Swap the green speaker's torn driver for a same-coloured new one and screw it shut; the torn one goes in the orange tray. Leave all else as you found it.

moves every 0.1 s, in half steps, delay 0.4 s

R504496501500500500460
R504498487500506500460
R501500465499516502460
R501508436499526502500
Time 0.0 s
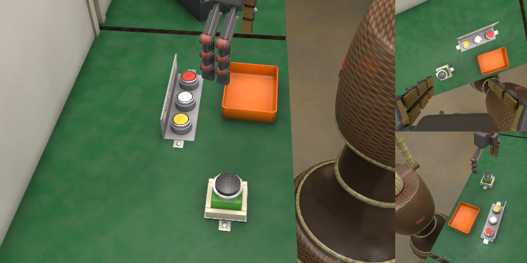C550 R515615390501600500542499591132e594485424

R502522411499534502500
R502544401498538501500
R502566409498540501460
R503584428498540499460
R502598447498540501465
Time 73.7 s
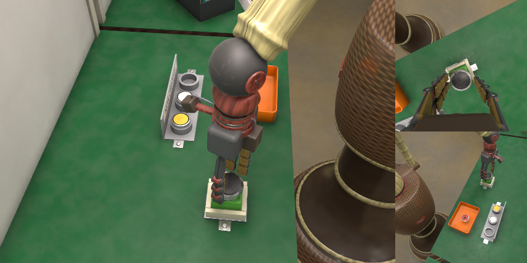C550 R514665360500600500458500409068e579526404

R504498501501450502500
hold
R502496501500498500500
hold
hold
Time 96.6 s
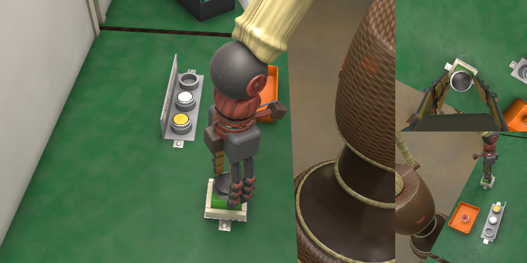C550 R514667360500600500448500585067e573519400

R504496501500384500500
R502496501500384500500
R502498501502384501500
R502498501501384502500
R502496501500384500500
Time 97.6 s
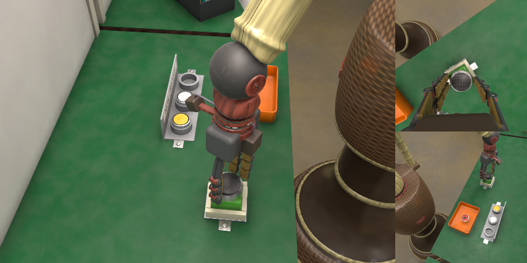C550 R514667360500600500450500413067e572519400

R502496501500472500500
hold
hold
R503498503500502500481
hold
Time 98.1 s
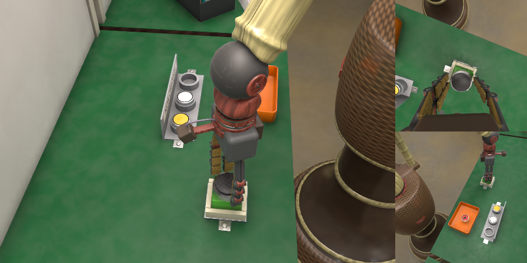C550 R514667360500600500530500405067e572519400

R502496501500500500500
R502496501
hold
hold
hold
hold
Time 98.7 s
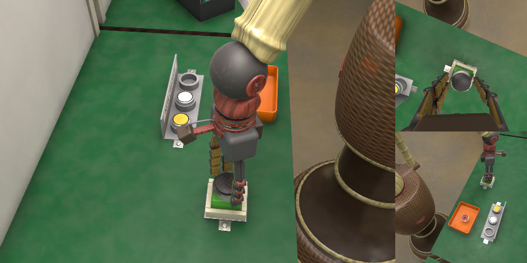C550 R514667360500600500530500405067e572519400

hold
hold
R502496501500508500500
R502496501500542500500
R502496501500582500500
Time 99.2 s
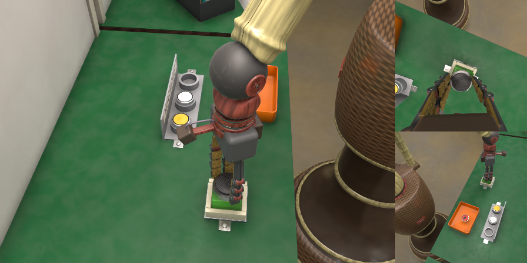C550 R514667360500600500530500405057e572519400

R502496501498602499500
R504496501498606499500
R504496501498608499500
R504496501500608500500
R504496501500608500500
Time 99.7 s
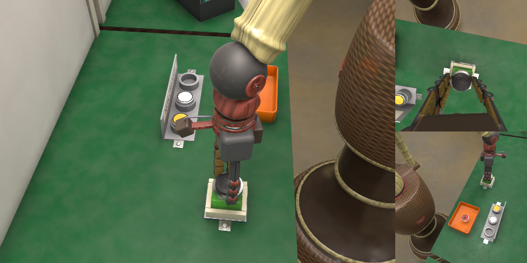C550 R514667360500600500502500400057e572519400

R504496501498606499500
R504496501498606499500
R501496502498608499500
R502496501500608500500
R504496501500608500500
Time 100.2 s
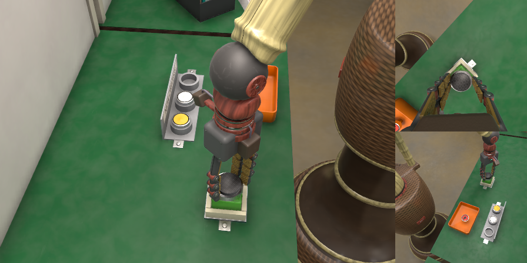C550 R514667360500600500419500441057e572519399

R504496501498608499500
R503496503498608499500
R503496503498606499500
R504498501500606500500
R504498501500608500500
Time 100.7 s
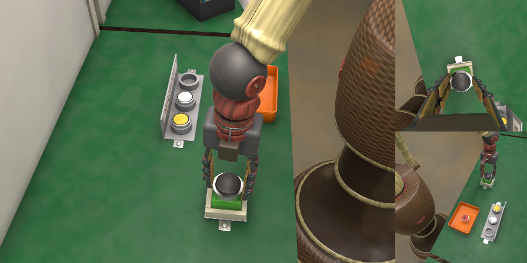C550 R514667359500600501405500532057e572519399

R504496501500608500500
R504496501498608501500
R504496501498604501500
R504496501498592499500
R502498501500578500500
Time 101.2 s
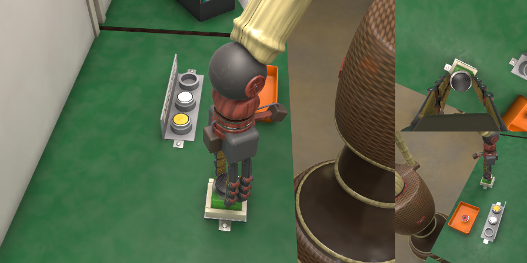C550 R514667360500600500472500596057e572519399

R502498501500562500500
R504498501498548499500
R501496502498538499500
hold
R504496501500514500500
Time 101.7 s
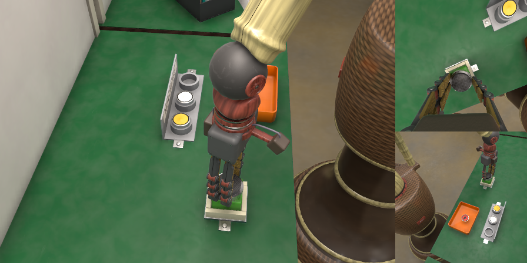C550 R514667360500600500552500585058e572518399

hold
hold
R504496501500512500528
hold
R504496501500510500500
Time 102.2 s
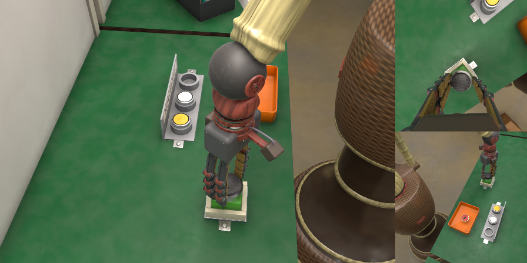C550 R514667360500600500567500574057e572518399

hold
hold
hold
R500496500
hold
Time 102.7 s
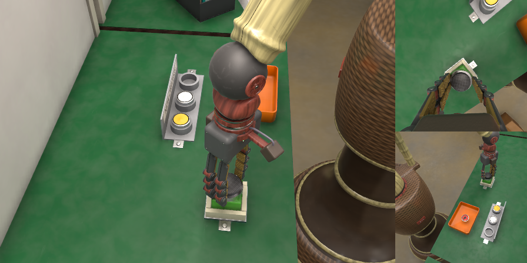C550 R514667360500600500568500573059e572518399

hold
hold
R504494501
R504478501
R501456502
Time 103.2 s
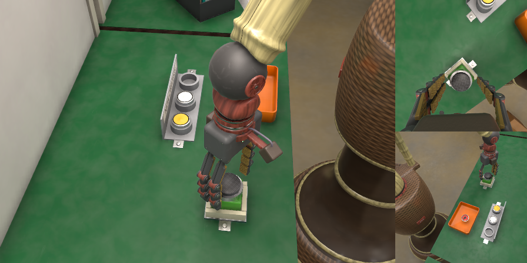C550 R514667360500600500570500571085e572518399

R501426502
R507408504
R516400509
R527408516
R532438519
R531468517
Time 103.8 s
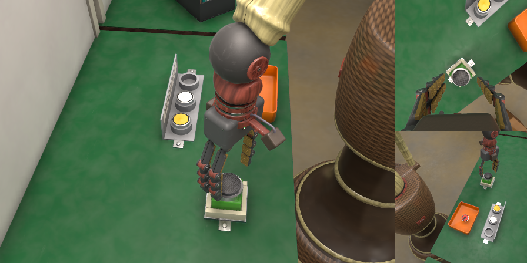C550 R514657360500600500570500571085e575514402

R520490512
hold
hold
Re510522503
hold
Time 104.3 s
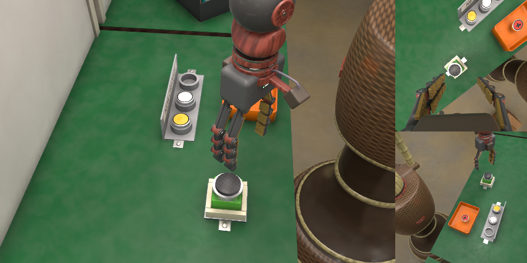C550 R520641363500600500570501571085e585502408

hold
R504496501
hold
hold
hold
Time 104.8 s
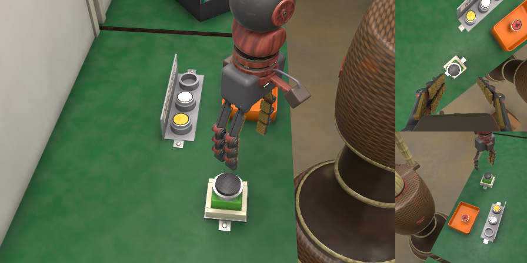C550 R520641364500600500570500571085e587503409

hold
hold
hold
hold
hold
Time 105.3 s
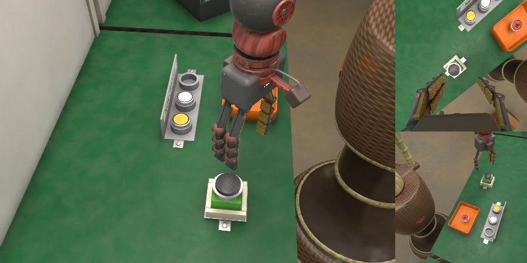C550 R520641364500600500570500571085e587503409

hold
hold
hold
hold
hold
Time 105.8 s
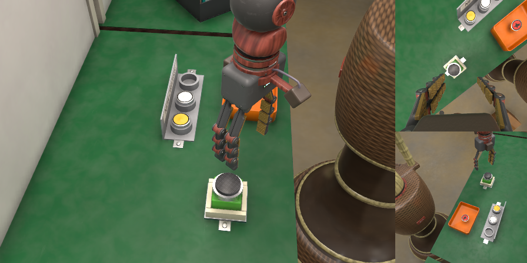C550 R520641364500600500570500571085e587503409

done
